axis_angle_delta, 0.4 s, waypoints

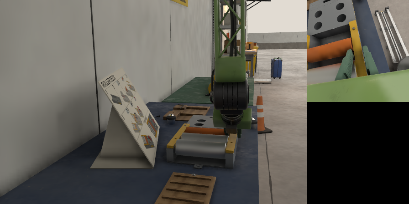R 657 16 55, 33 -63 -71, -89 -47 0, 28. Base. Camera 130 893 384, 70 -68 -21, -70 -71 -3

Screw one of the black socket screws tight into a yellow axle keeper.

position: 0.2 -0.5 1.9
base: 0.0 0.0 0.0
